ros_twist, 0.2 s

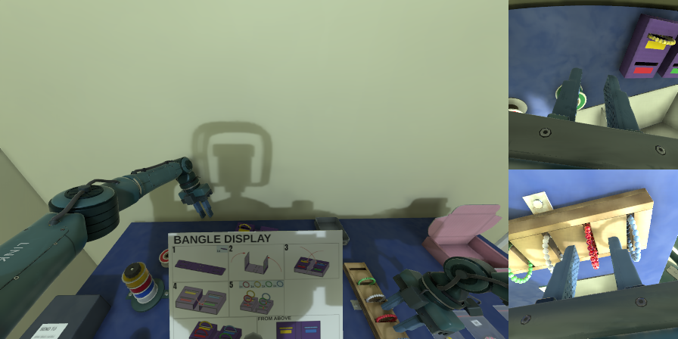R 300 -361 53, -2 38 -93, -100 -3 1, 34. L 603 185 113, -16 -33 -93, -20 -91 36, 26. Base. Camera 119 -1 603, 86 0 -51, 0 -100 0

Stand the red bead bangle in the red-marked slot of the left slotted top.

right_twist: {linear: {x: 0.001, y: 0.002, z: 0.002}, angular: {x: 0.00, y: 0.00, z: 0.00}}
right_gripper: {position: 0.034}
left_twist: {linear: {x: 0.000, y: 0.000, z: 0.000}, angular: {x: 0.00, y: 0.00, z: 0.00}}
left_gripper: {position: 0.026}
cmd_vel: {linear: {x: 0.000, y: 0.000}, angular: {z: 0.00}}
